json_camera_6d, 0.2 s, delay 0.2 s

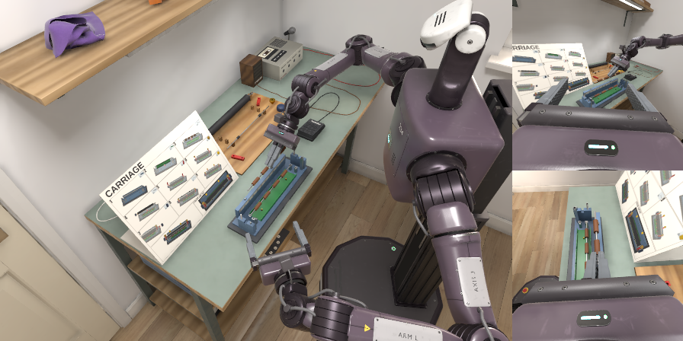R 46 -26 1233, -43 90 9, -83 -43 35, 2. L 40 153 886, -24 -65 72, 97 -22 12, 110. Base. Camera 1032, -5 -66 -75
{"right": {"position": [0.046, -0.026, 1.233], "rotation": [-0.348, -0.077, -0.934, -0.832, -0.434, 0.346], "gripper": 0.002}, "left": {"position": [0.040, 0.153, 0.886], "rotation": [-0.083, -0.729, -0.680, 0.968, -0.222, 0.120], "gripper": 0.110}, "base": [0.000, 0.000, 0.000]}

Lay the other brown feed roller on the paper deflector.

{"right": {"position": [0.068, 0.025, 1.207], "rotation": [-0.398, -0.096, -0.913, -0.830, -0.385, 0.402], "gripper": 0.000}, "left": {"position": [0.040, 0.153, 0.885], "rotation": [-0.082, -0.729, -0.680, 0.968, -0.221, 0.121], "gripper": 0.110}, "base": [0.000, 0.000, 0.000]}
